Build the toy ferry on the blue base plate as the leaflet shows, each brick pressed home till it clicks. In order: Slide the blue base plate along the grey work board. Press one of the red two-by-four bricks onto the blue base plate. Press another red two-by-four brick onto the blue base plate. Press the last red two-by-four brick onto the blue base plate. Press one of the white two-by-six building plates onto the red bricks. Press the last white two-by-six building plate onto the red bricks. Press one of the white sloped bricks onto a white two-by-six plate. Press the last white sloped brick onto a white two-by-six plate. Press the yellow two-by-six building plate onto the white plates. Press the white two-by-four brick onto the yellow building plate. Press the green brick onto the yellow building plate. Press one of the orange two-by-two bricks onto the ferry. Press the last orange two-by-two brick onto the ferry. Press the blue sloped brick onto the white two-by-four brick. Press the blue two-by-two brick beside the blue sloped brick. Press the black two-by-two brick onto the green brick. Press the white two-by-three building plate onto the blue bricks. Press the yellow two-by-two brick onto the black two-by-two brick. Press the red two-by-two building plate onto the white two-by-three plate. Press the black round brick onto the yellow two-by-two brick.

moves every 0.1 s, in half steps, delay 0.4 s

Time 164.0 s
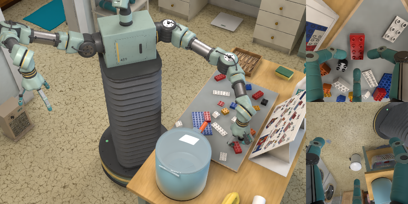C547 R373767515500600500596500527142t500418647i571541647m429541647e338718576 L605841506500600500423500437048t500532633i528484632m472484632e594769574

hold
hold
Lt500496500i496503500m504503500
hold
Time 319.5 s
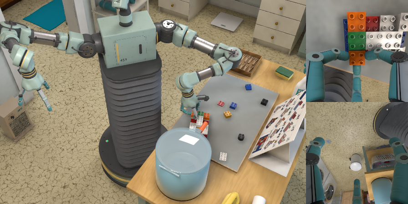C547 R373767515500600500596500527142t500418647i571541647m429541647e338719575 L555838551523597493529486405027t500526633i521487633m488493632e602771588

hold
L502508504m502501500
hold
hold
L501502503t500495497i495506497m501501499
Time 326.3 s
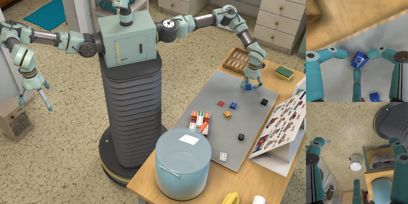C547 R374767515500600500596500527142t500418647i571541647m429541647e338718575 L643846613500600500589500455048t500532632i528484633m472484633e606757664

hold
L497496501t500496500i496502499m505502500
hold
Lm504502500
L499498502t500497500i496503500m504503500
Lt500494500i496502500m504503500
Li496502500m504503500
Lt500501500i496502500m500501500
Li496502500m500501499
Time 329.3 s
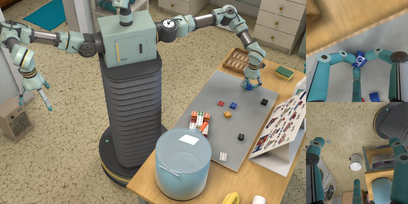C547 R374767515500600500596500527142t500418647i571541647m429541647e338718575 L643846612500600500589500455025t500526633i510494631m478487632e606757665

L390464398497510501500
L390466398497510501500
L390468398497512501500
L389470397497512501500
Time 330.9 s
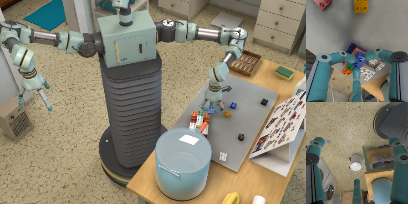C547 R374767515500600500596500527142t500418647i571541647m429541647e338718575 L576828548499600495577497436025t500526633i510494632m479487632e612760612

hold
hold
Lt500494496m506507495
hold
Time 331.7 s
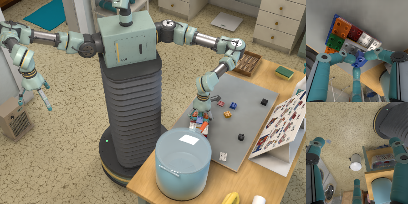C547 R374767515500600500596500527142t500418647i571541647m429541647e338719575 L562829535498600494575498434025t500526632i509494632m479487632e606761593

hold
hold
hold
L499502504
L500508507501500498500
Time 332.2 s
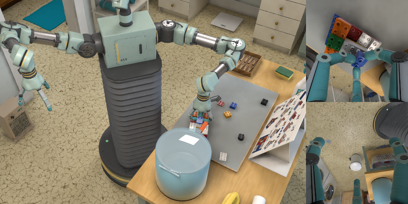C547 R373767515500600500596500527142t500418647i571541647m429541647e338719575 L562829535498600494575498434025t500526632i509494632m479487632e606761594

L500510507
L501510503
L502506501
hold
hold
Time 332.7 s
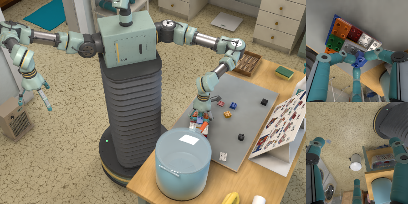C547 R373767515500600500596500527142t500418647i571541647m429541647e338719575 L562830535498600495575498434025t500526632i509494632m479487632e606762594

L501498506
L499498504
hold
L499498502
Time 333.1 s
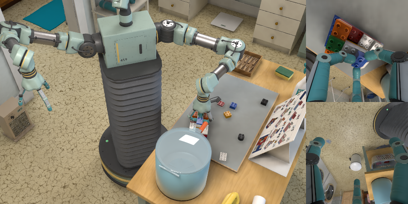C547 R373767515500600500596500527142t500418647i571541647m429541647e338719575 L562831536499600495575497434025t500525632i509494632m478487632e606762593

hold
L500500500i498501499m506508495
L501500503
L501504503
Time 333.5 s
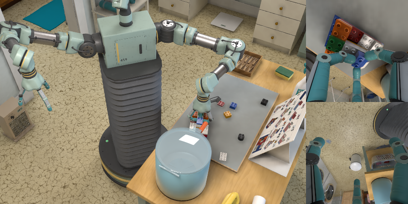C547 R374767515500600500596500527142t500418647i571541647m429541647e338719575 L562831536499600495575497434026t500526632i509494632m478487632e606763593

L501508503
hold
Lt500492496i497501499m508509495
L501506503500500500500i497502499m508509495
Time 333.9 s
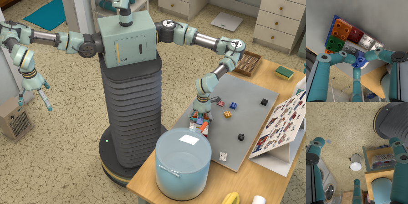C547 R374767515500600500596500527142t500418647i571541647m429541647e338719575 L562831536499600495575497434026t500526632i509494632m478487632e606763593

Lt500491496i496502499
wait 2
L501502503t500496498i498501499m505505497
L501498503500500500500t500500499i500500499m501500500
L501486503t500502500i501499500m499499500
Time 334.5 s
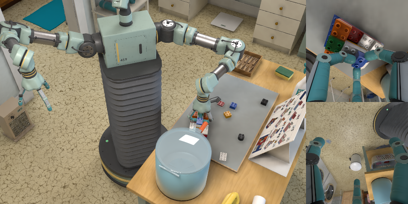C547 R373767515500600500596500527142t500418647i571541647m429541647e338719575 L562832536499600494575497434025t500526632i509494632m478487631e606763594

L500472500t500503500i503498500m497498500
L499460494t500504500i504498500m496498500
L497456486503500499500t500506500i510495500m494497503
L495470465508500498500t500502501i514493501m496498502
L490486447511500498500m499500500
L491502453510500500500i508496501m501501499
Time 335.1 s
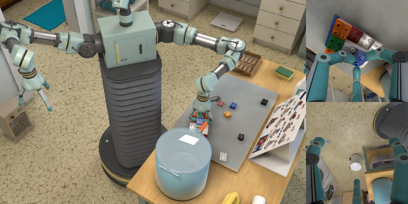C547 R374767515500600500596500527142t500418647i571541647m429541647e338719575 L562829535499600494575497434029t500528632i511493632m477486631e606762594

L496510473506500499500
L501512496i502499500
L501514506
L502518508
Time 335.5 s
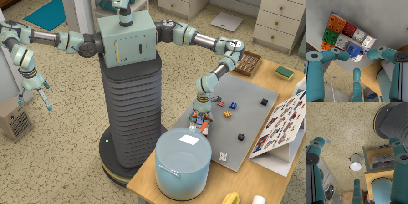C547 R373767515500600500596500527142t500418647i571541647m429541647e338719575 L560825528500600499575500434044t500531632i524486632m473484633e602759585

L501524506
L502528501
L502530501
L503526499i502499503
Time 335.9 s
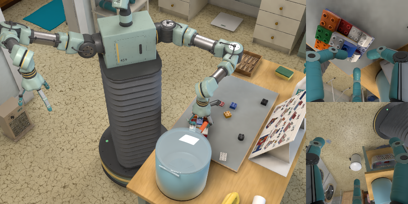C547 R373767515500600500596500527142t500418647i571541647m429541647e338719576 L560827527500600500575500434045t500531633i526485633m474485632e601760584

Li502499505
Li503498507
Li503498508
Li503498509
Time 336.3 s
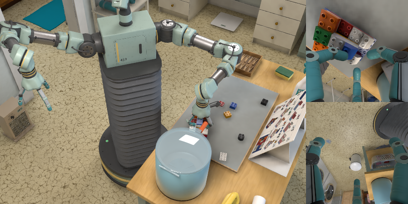C547 R373767515500600500596500527142t500418647i571541647m429541647e338719575 L560830528500600501575500434044t500531633i525486627m474485632e601762584

Li504497510
L502498501t500501500i506496511m499499500
L502462501i507496511
L510442510497502501500
L530444528497504501500i507496506m499500500
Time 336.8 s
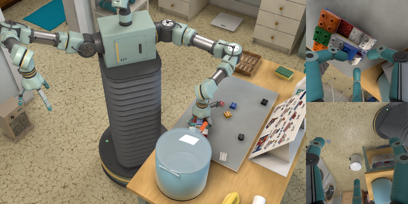C547 R373767515500600500596500527142t500418647i571541647m429541647e339718575 L560830528500600502575501434044t500531633i525486628m474485632e601762583

L556462553497508501500i499500497
L583488576497512501500i497502494
L602506592499516502500i496502494
L611520596500520500500
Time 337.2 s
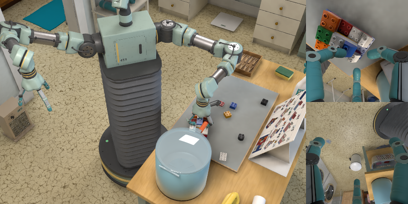C547 R373767514500600500596500527142t500418647i571541647m429541647e338718575 L561826527501600501575500434049t500531633i530482638m473484633e601759584

L613526597500522500500i499501499
L611532596500522500500
L610532597500522500500
L610534597500522500500
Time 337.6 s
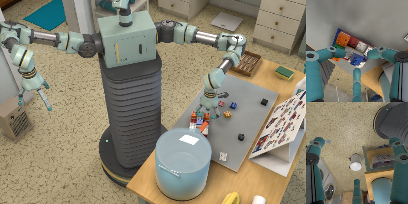C547 R373767515500600500596500527142t500418647i571541647m429541647e338719576 L575823540500600500570500428048t500532633i528484633m472484633e610757604

L607536595500520500500
L602538589501518498500
L586534576501514498500
L567530558501510498500
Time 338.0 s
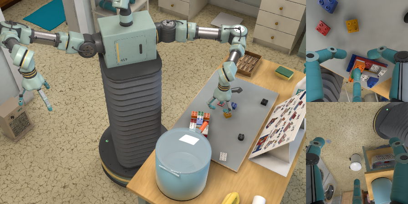C547 R374767515500600500596500527142t500418647i571541647m429541647e338719575 L592827554500600500561500421048t500532632i528484633m472484633e613758620

L543522539
hold
hold
L501498503
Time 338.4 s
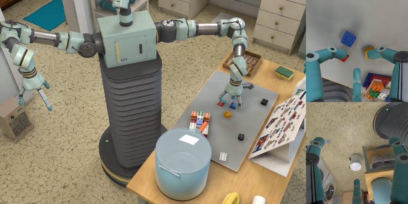C547 R374767515500600500596500527142t500418647i571541647m429541647e338719575 L611835570500600500551500414048t500532632i528484633m472484633e613760639

hold
hold
L499514502500502500500
L499528504
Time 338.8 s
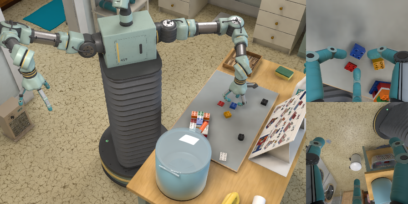C547 R374767515500600500596500527142t500418647i571541647m429541647e338718575 L615837573500600500550500413048t500532632i528484633m472484633e613760641

L499542504
L499542504
L499534502
L499522502
L499510502
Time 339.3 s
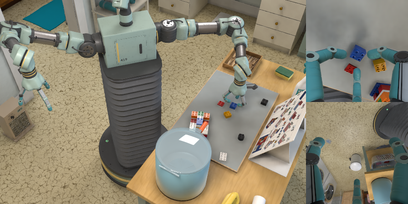C547 R374767515500600500596500527142t500418647i571541647m429541647e338718575 L615840574500600501549500413048t500532632i528484633m472484633e613760641

hold
hold
hold
hold
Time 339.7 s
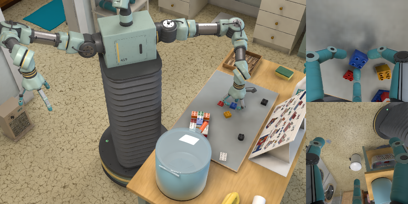C547 R374767515500600500596500527142t500418647i571541647m429541647e338719575 L615846574500600501549500413048t500532632i528484633m472484633e613761639

hold
hold
L497496501
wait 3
Lt500497500i497502500m504502500
Lt500496500i496502500
Li495503500m504502500
Li495503500m504503500
Lt500494500i495503500m504503500
Li495503500m504503500
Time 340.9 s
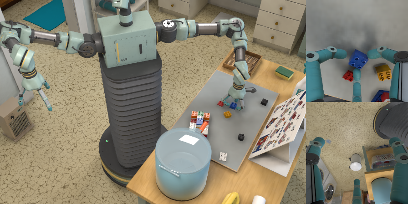C547 R374767515500600500596500527142t500418647i571541647m429541647e338719575 L615846574500600500549500413045t500530633i526485633m474485633e613762639

Lt500501500i495503500m501500500
Lt500502500i495503500
Li495503499m500500499
Lt500498499i498501498m503502498
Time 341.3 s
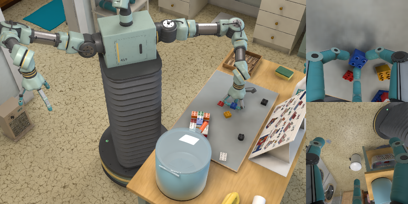C547 R374767515500600500596500527142t500418647i571541647m429541647e338719575 L615846574500600500549500413035t500526633i521488633m478487633e613762639

Lt500495498i496502497m506504497
Lt500493497i495502496m507505496
L499498502
Lm507505497
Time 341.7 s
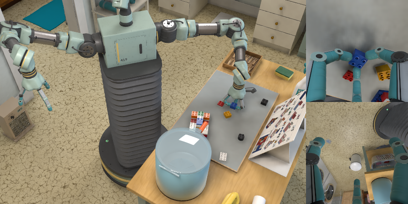C547 R374767515500600500596500527142t500418647i571541647m429541647e338719575 L615846574500600500549500413032t500528633i516491633m478487633e613762639

Li496502498m507506496
L494486501t500494497
L488464497497498501500t500493497i495503498m508506496
L468438483497494501500
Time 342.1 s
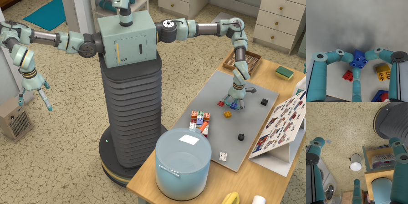C547 R374767515500600500596500527142t500418647i571541647m429541647e338719575 L615846574500600500549500413029t500526633i515492631m479487632e613762639

L442422465497488501500e504484483
L416418450497484501500e505484460
L400426441496482502500e506484441
L391438435496480502500e504488427
